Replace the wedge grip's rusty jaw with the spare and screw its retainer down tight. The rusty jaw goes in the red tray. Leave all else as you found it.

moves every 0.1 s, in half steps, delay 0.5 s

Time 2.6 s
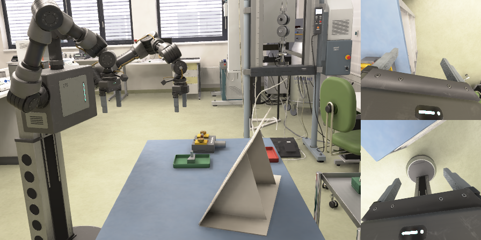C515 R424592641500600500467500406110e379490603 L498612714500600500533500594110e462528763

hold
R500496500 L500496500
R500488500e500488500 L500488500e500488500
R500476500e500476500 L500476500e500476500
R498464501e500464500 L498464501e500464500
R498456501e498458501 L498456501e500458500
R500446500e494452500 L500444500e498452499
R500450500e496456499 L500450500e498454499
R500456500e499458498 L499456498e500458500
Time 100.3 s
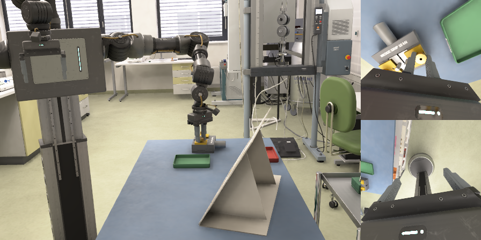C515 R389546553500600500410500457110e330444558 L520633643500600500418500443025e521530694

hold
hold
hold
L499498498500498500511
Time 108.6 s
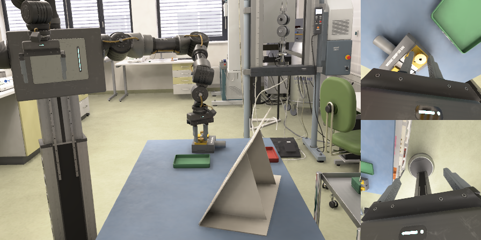C515 R389546553500600500410500457110e330444558 L520633643500600500413500451036e521529694

L499500498500386500500
L500500500500384500500
L500500500500384500500
L500500500500384500500
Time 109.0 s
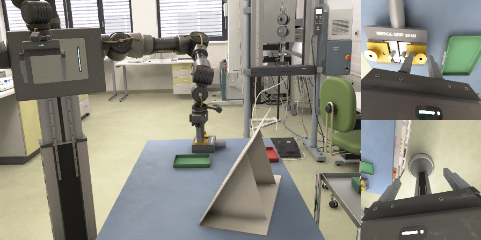C515 R389546553500600500410500457110e330444558 L520633643500600500489500401036e521529694

L498500501500386500500
L498500501500384500500
L500500500500384500500
L500500500500384500500
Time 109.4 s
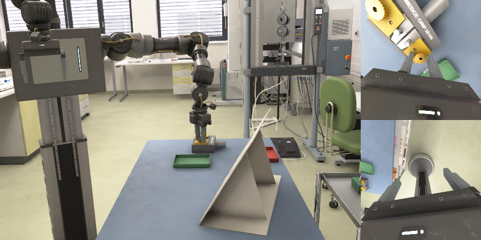C515 R389546553500600500410500457110e330444558 L520633643500600500558500419036e521530694

L500498500500386500500
L500498500500384500500
L500500500500388500500
L500500500500422500500
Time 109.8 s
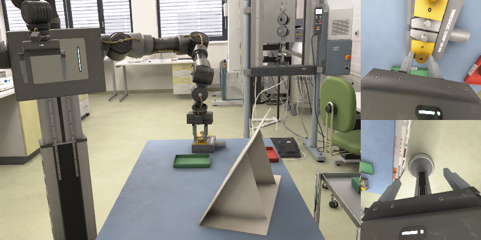C515 R389546553500600500410500457110e330444558 L519633643500600500599500488036e521529694

L500500500500466500500
hold
L498500501500500500464
hold
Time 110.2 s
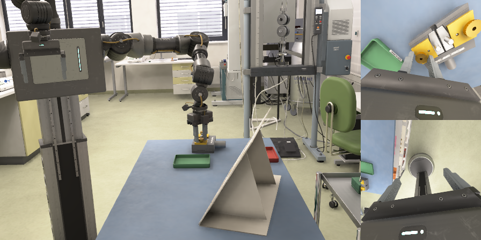C515 R389546553500600500410500457110e330444558 L520633643500600500576500565036e521529694

hold
hold
L499498498500504500500
L499500498500538500500
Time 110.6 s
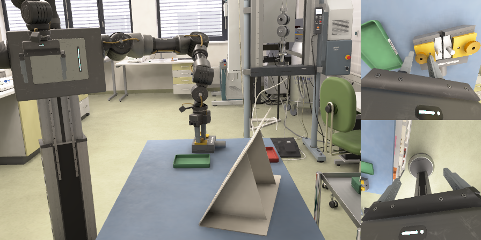C515 R389546553500600500410500457110e330444558 L520633643500600500557500582036e521529694

L499500498500582500500
L499500498500608500500
L499500498500614500500
L499500498500616500500
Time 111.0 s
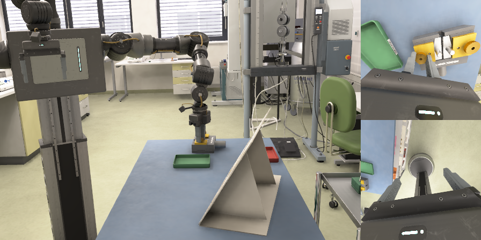C515 R389546553500600500410500457110e330444558 L520633643500600500557500582026e521529694

L499500498500616500500
L498500499500616500500
L498500501500616500500
L500500500500616500500
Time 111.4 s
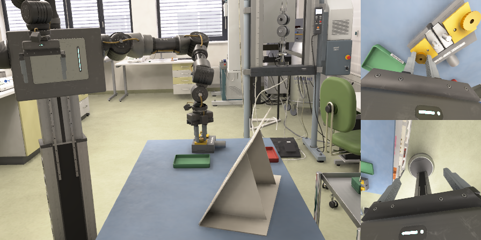C515 R389546553500600500410500457110e330444558 L520633643500600500596500527026e521529694

L500500500500616500500
L500500500500616500500
L500500500500614500500
L499500498500614500500
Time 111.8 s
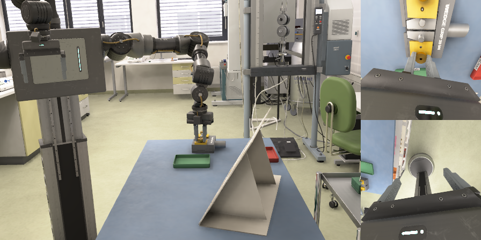C515 R389546553500600500410500457110e330444558 L520633643500600500590500456025e521529694

L499500498500616500500
L499500498500616500500
L499500498500616500500
L499500498500616500500
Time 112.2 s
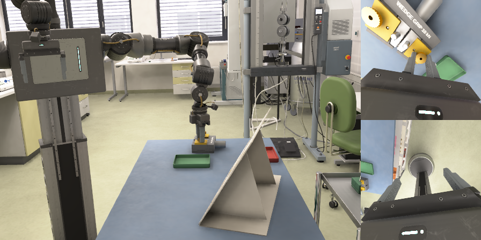C515 R388546553500600500410500457110e330444558 L520633643500600500527500404025e521529694

L499500498500616500500
L499500498500616500500
L499500498500616500500
L499500498500616500500
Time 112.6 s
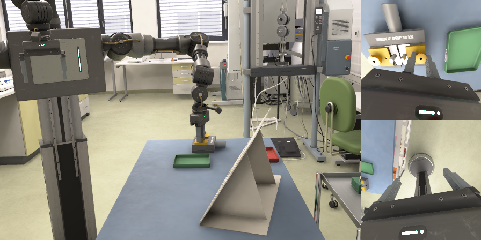C515 R389546553500600500410500457110e330444558 L520633643500600500439500421025e521529694

L499500498500614500500
L499498498500578500500
L498498499500534500500
hold
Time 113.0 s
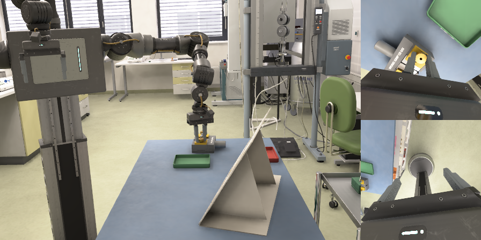C515 R389546553500600500410500457110e330444558 L520633643500600500400500492025e521529694

hold
L498498499500498500511
hold
hold
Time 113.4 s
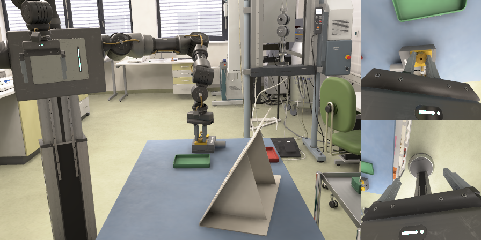C515 R389546553500600500410500457110e330444558 L520633643500600500411500546025e521529694

hold
L500500500500496500500
L500500500500462500500
L500500500500418500500
L500500500500392500500
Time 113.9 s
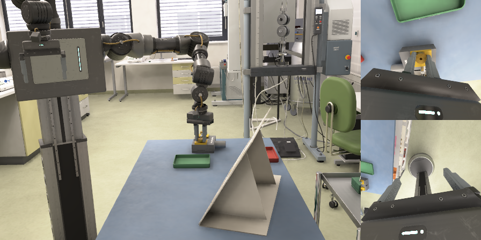C515 R389546553500600500410500457110e330444558 L520633643500600500412500547034e521529694

L500500500500386500500
L500500500500384500500
L500500500500384500500
L500500500500384500500
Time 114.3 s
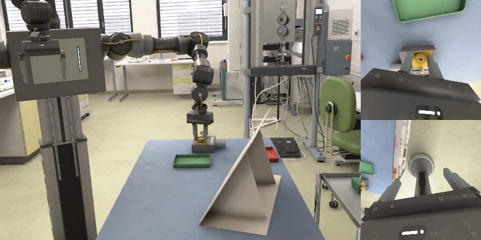C515 R388546553500600500410500457110e330444558 L520633643500600500407500538036e521529694

L500500500500384500500
L498500501500386500500
L498498501500386500500
L500498500500384500500
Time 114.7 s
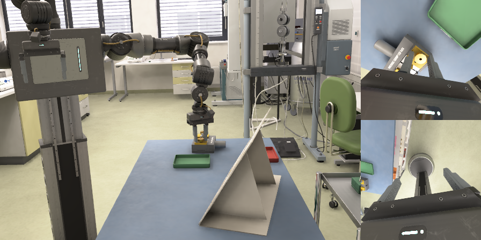C515 R388546553500600500410500457110e330444558 L520633643500600500413500450036e521530694

L500500500502384499500
L500500500502386499500
L500500500500384500500
L500500500500384500500
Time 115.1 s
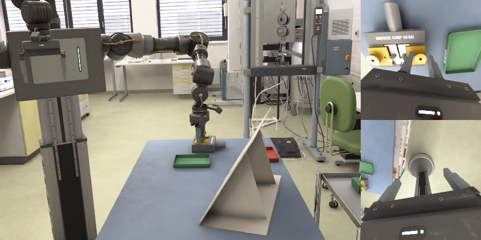C515 R389546553500600500410500457110e330444558 L519633643500600500478500402036e521529694

L498500501500384500500
L498500501500384500500
L500500500500384500500
L500498500500386500500
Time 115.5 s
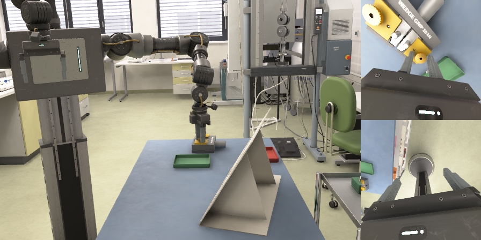C515 R389546553500600500410500457110e330444558 L520633643500600500558500418036e521530694

L500498500500384500500
L500500500500384500500
L500500500500388500500
L499500498500424500500
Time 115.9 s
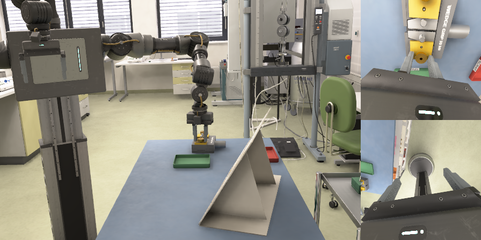C515 R389546553500600500410500457110e330444558 L519633643500600500599500488036e521529694

L500500500500466500500
hold
L498498501500500500464
hold
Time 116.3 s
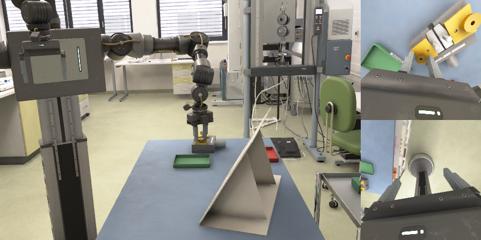C515 R389546553500600500410500457110e330444558 L520633643500600500582500558036e521529694

hold
L499500498
L499500498500504500500
L499500498500538500500
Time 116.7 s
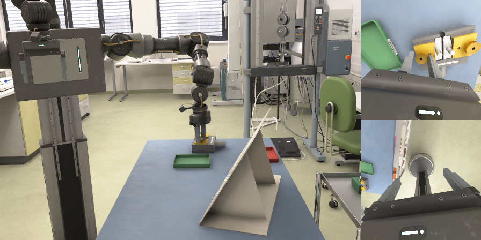C515 R389546553500600500410500457110e330444558 L520633643500600500557500582036e521529694

L499500498500582500500
L499500498500608500500
L499500498500616500500
L499500498500616500500
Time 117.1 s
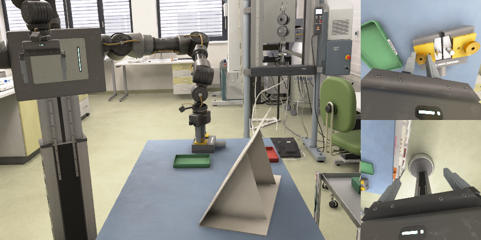C515 R389546553500600500410500457110e330444558 L520633643500600500557500582026e521529694

L499500498500616500500
L499500498500614500500
L498500501500614500500
L500500500500616500500
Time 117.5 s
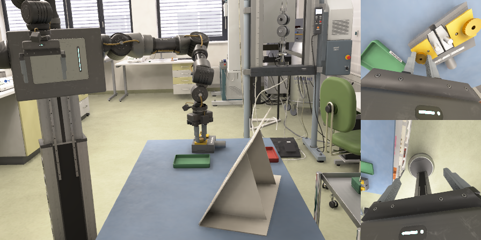C515 R389546553500600500410500457110e330444558 L520633643500600500593500537026e521530694

L500500500500616500500
L500500500500618500500
L499500498500616500500
L499500498500616500500
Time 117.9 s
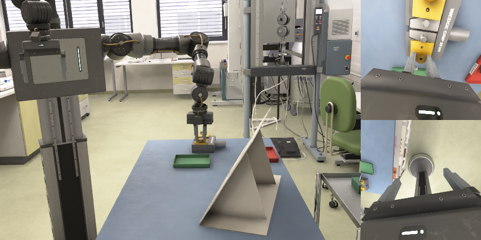C515 R389546553500600500410500457110e330444558 L520633643500600500594500466026e521530694

L499500498500616500500
L499500498500616500500
L499500498500614500500
L499500498500614500500
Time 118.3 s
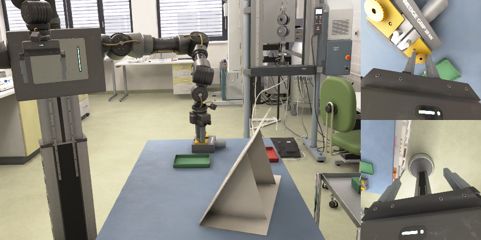C515 R388546553500600500410500457110e330444558 L520633643500600500527500404025e521529694

L499500498500616500500
L499500498500616500500
L499500498500612500500
L499500498500578500500
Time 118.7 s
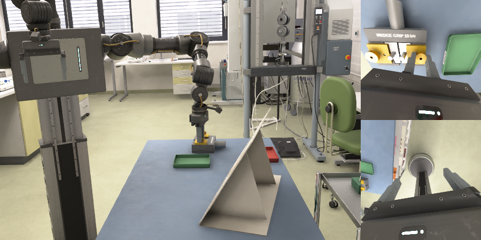C515 R389546553500600500410500457110e330444558 L520633643500600500447500415025e521529694

L499500498500534500500
hold
hold
L499500498500500500511
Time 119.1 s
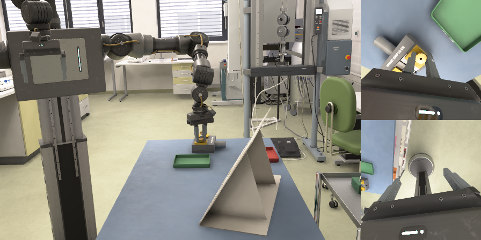C515 R389546553500600500410500457110e330444558 L520633643500600500404500472025e521529694

hold
hold
hold
L498500501500496500500
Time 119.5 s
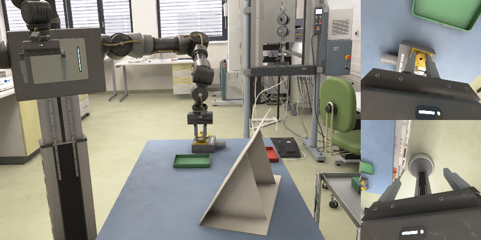C515 R389546553500600500410500457110e330444558 L520633643500600500400500507025e521529694

L498500501500462500500
L499500502500418500500
L500500500500392500500
L500500500500386500500
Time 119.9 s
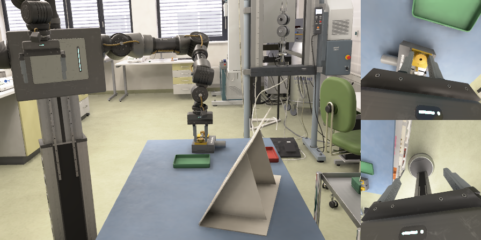C515 R389546553500600500410500457110e330444558 L520633643500600500400500507036e521530693

L500498500500384500500
L500498500500384500500
L500500500500386500500
L500500500500384500500
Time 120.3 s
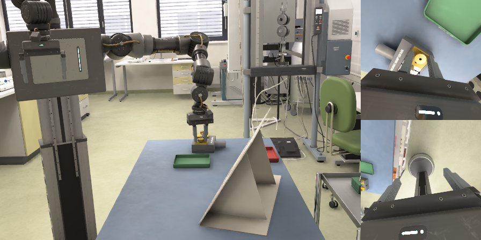C515 R389546553500600500410500457110e330444558 L520633643500600500408500460036e521529694

L500500500500384500500
L500500500500384500500
L500500500500384500500
L500498500500384500500
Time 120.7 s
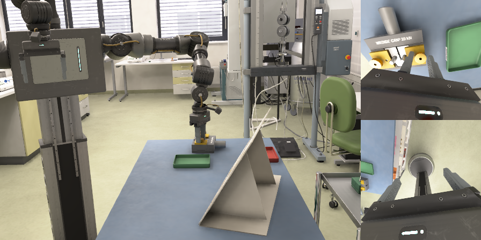C515 R389546553500600500410500457110e330444558 L520633643500600500468500405036e521529694

L498498501500386500500
L498500501500384500500
L500500500501384502500
L500500500501386502500
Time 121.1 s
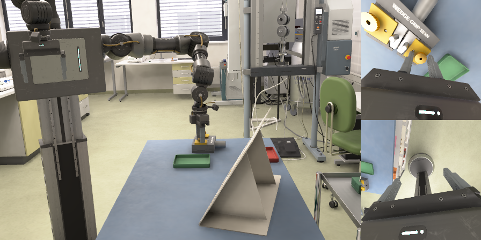C515 R389546553500600500410500457110e330444558 L520633643500600500549500413036e521529694

L500500500500422500500
L498500499500468500500
hold
L500500500500500500464
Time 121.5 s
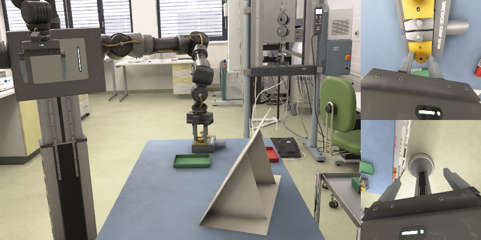C515 R389546553500600500410500457110e330444558 L520633643500600500595500468036e521529694

hold
hold
hold
L498498501500504500500
